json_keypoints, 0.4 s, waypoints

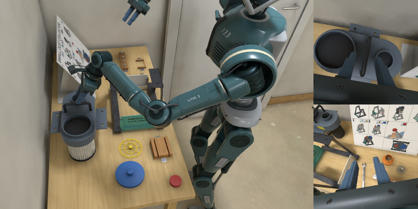R 545 -331 327, 51 51 -69, 71 -71 0, 32. L 651 169 255, 48 13 -87, 27 -96 0, 40. Base. Camera 298 965 1084, 3 -70 -72, -99 -11 6
{"right": {"points": [483.9, -393.1, 410.0, 526.7, -312.9, 327.4, 563.8, -349.9, 327.3]}, "left": {"points": [593.1, 153.0, 358.5, 658.8, 139.9, 254.6, 642.7, 197.9, 254.5]}, "base": [0.0, 0.0, 0.000]}

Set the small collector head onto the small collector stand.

{"right": {"points": [484.0, -392.9, 410.0, 526.8, -312.8, 327.4, 563.9, -349.8, 327.3]}, "left": {"points": [614.1, 155.0, 304.0, 679.9, 142.0, 200.1, 663.8, 199.9, 200.0]}}
